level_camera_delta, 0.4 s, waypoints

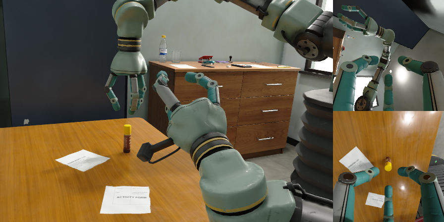R -93 209 805, 0 100 0, 99 0 -12, 43, tips 0 -30 147, 26 15 146, -26 15 146. L 21 97 543, -32 -42 85, -71 -48 -51, 44, tips 0 30 147, 26 -15 146, -25 -15 146. Camera 341, 1 26 97, 100 -6 0

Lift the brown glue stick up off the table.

R501509499500500500501t500500500i500500500m500500500 L497499506511497500499t500500500i500500500m500500500
